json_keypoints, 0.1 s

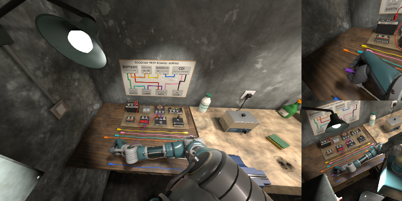R 508 -44 16, 33 57 -75, 87 -49 1, 7, tips 15 31 124, 15 62 125, 7 44 74, -10 40 66, -21 39 60. Base. Camera 118 -57 717, 58 -47 -66, -63 -77 0
{"arm": {"points": [468.1, -112.6, 105.6, 496.2, -37.1, 15.7, 519.6, -50.3, 16.0], "thumb": [14.9, 31.1, 124.2], "index": [15.2, 62.5, 125.4], "middle": [6.5, 43.6, 73.7], "ring": [-10.2, 40.2, 66.2], "little": [-21.0, 38.8, 59.7]}, "base": [0.0, 0.0, 0.000]}

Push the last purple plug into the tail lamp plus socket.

{"arm": {"points": [468.2, -112.6, 105.7, 497.3, -37.6, 15.8, 518.6, -49.7, 16.0], "thumb": [14.9, 33.1, 124.2], "index": [15.2, 59.5, 125.4], "middle": [6.5, 43.7, 73.9], "ring": [-10.2, 40.6, 65.3], "little": [-20.7, 38.7, 59.7]}, "base": [0.1, 0.0, 0.000]}
